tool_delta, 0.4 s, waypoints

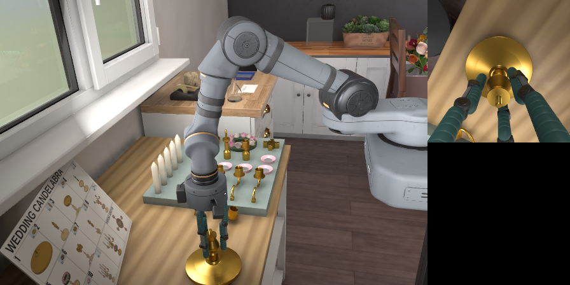R -50 671 794, 1 100 -1, -49 0 -87, 44. Camera 746, -3 43 90, 100 7 0

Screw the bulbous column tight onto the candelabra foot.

R499499500500500395500
